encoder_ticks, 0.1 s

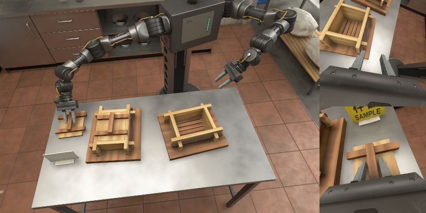R joints 130 108 -124 47 -50 20 -129, 290 -909 841, 69 -20 -69, -27 -96 0, 34. L joints 101 18 -97 96 -40 23 -98, 512 -64 1001, -12 -69 -71, -99 17 1, 44. Torso joints 661. Base. Camera 1114 -653 1849, -56 21 -80, 40 92 -3
3523,3277,636,2588,1475,2271,583,34,3203,2256,942,3140,1590,2313,930,44,661,0,0,2048

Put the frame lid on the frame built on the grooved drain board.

3521,3277,638,2588,1474,2271,584,0,3203,2257,942,3140,1590,2313,930,44,661,0,0,2048
